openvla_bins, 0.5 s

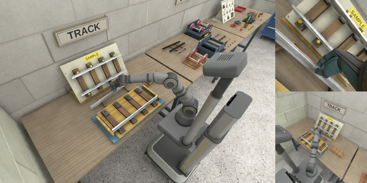R -192 -12 1225, -7 65 76, -69 -58 43, 5, tips 12 28 104, 18 46 105, 4 47 105. Base. Camera 969, 4 -67 -74

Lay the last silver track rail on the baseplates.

172 153 90 128 128 128 0 128 128 128 128 128 128 128 128 128 128 128 128
